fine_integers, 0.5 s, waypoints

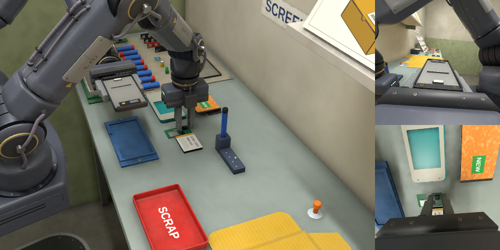R 478 -166 16, 0 0 -100, 98 -21 0, 22. L 321 -142 149, -20 -98 0, -98 20 0, 74. Base. Camera -14 -908 640, 46 68 -58, 83 -55 1
47765,-16625,1596,-24438,-19709,48,2173,32100,-14247,14889,10551,-12981,10580,7361,0,0,0

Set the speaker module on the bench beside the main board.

47364,-16928,10323,-24150,-19472,-610,4573,32097,-14250,14899,10563,-12969,10594,6389,-11,-13,1
